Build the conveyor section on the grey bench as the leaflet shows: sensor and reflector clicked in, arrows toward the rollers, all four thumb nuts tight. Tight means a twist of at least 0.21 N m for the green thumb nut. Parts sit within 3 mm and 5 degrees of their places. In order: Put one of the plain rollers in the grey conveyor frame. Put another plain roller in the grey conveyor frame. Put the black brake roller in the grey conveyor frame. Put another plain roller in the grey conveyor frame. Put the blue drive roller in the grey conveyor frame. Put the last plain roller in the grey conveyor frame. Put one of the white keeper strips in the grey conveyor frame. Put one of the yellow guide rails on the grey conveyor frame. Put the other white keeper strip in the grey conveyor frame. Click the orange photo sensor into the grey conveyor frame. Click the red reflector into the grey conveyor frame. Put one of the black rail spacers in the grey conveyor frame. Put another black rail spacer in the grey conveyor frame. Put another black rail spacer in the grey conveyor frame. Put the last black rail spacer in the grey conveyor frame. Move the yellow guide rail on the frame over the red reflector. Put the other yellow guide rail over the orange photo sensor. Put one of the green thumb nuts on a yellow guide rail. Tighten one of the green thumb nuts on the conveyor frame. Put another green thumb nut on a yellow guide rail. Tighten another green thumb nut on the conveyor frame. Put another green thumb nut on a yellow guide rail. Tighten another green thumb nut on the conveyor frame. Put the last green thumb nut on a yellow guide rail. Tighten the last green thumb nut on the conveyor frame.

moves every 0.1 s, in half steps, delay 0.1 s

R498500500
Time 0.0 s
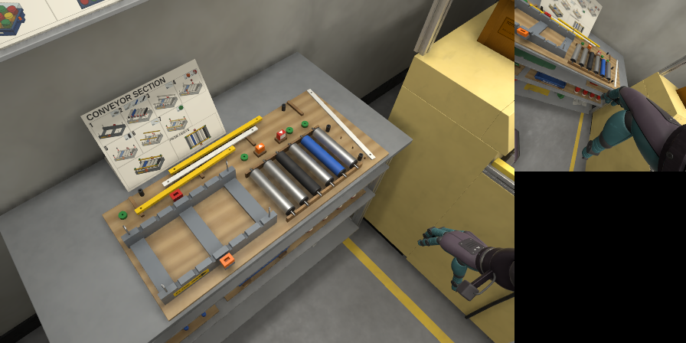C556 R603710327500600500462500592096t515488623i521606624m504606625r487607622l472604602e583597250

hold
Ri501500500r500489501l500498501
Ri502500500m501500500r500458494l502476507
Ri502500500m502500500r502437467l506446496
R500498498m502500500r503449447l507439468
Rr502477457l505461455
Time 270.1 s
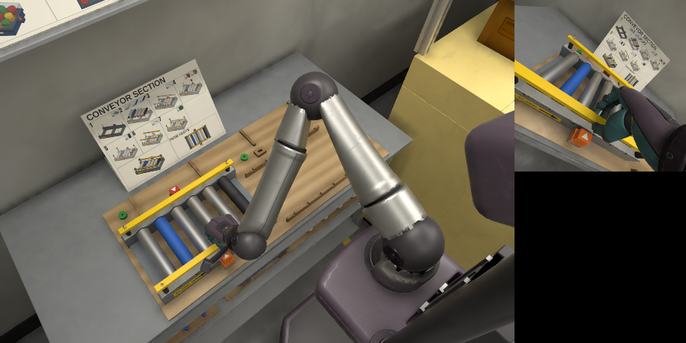C556 R471749355496600503437495577013t515533624i524560625m505561625r490543556l478542551e529641391

R503520499
hold
hold
hold
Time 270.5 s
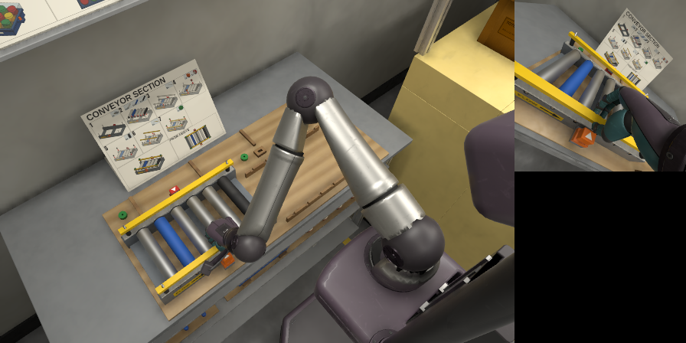C556 R471752355496600503437495577013t515533624i524560625m505561625r490543556l478542551e527645392

hold
Rt500511497i499494498m500495498
Rt500499500i500499500m500499500
Rt500498500i500502500m500502500
Rt500496500i500504500m500504500
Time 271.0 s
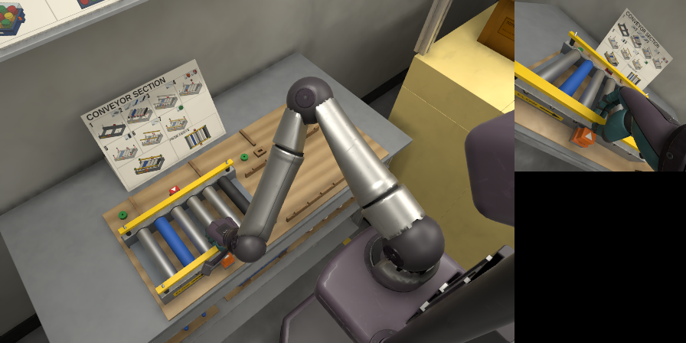C556 R471752355496600503437495577014t515532624i524561625m506561625r490543556l478542551e527645392

R503500499t500496500i500507500m500506500r500499502l500499501
Rt500496500r500497503l501498505
Rt500498500i500503500r500498506l500499503
Rm501501500r500499504l501499505
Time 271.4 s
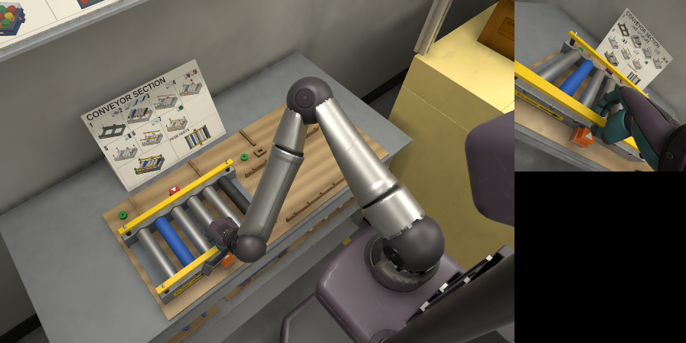C556 R471752355496600503437495577025t515527624i524567625m506566625r490541558l478541553e527645392

Rt500499500l501499504
Rr500500502
Rr500500502l500499502
Rr500500502
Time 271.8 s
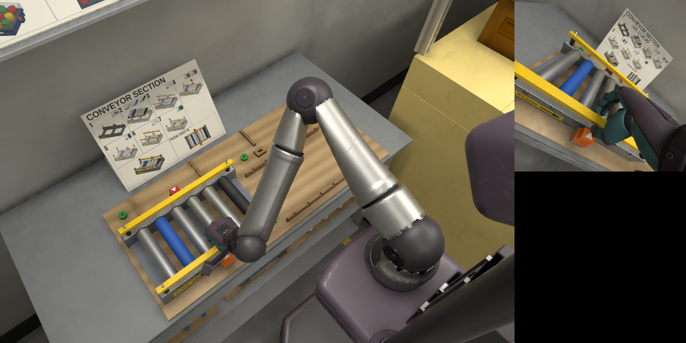C556 R471752355496600503437495577026t515527624i524568625m507567625r490540563l479539558e527645392

Rr500500502l500500501
Rr500500502
Rt500499501r500500502
hold
hold
Rt500498500
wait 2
R503478499
R504458502
